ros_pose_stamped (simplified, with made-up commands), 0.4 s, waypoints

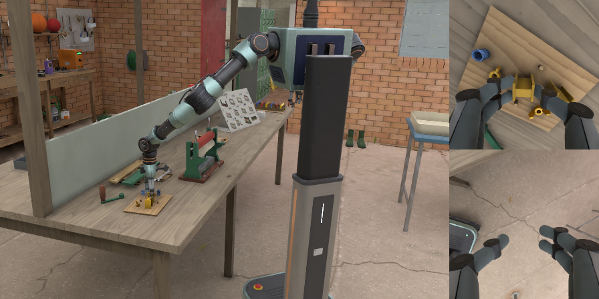R 637 -319 320, 13 -22 -97, 47 -84 26, 42, tips 0 -30 145, 12 29 146, -12 28 146. L 185 664 47, 0 0 -100, -100 9 0, 23, tips 0 19 145, 12 -21 146, -12 -21 146. Base. Camera -1476 989 800, 88 -36 -31, -37 -93 3
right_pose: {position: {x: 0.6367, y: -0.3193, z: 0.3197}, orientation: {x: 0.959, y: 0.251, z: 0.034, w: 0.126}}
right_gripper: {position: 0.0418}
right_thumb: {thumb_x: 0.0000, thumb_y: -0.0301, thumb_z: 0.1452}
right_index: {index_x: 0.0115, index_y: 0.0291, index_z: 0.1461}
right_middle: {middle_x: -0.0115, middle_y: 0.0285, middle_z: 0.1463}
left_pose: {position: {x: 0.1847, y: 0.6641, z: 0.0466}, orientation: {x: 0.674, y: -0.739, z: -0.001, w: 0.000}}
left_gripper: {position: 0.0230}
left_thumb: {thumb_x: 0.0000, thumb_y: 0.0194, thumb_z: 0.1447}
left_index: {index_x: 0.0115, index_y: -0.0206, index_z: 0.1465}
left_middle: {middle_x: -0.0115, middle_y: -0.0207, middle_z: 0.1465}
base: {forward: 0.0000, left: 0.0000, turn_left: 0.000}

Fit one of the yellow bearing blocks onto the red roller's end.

right_pose: {position: {x: 0.6366, y: -0.3194, z: 0.3197}, orientation: {x: 0.959, y: 0.251, z: 0.035, w: 0.125}}
right_gripper: {position: 0.0422}
right_thumb: {thumb_x: 0.0000, thumb_y: -0.0304, thumb_z: 0.1453}
right_index: {index_x: 0.0115, index_y: 0.0295, index_z: 0.1462}
right_middle: {middle_x: -0.0115, middle_y: 0.0287, middle_z: 0.1461}
left_pose: {position: {x: 0.1839, y: 0.6643, z: 0.0514}, orientation: {x: 0.674, y: -0.739, z: -0.001, w: 0.000}}
left_gripper: {position: 0.0080}
left_thumb: {thumb_x: 0.0000, thumb_y: -0.0006, thumb_z: 0.1360}
left_index: {index_x: 0.0115, index_y: -0.0037, index_z: 0.1405}
left_middle: {middle_x: -0.0115, middle_y: -0.0038, middle_z: 0.1405}
base: {forward: 0.0000, left: -0.0002, turn_left: 0.000}
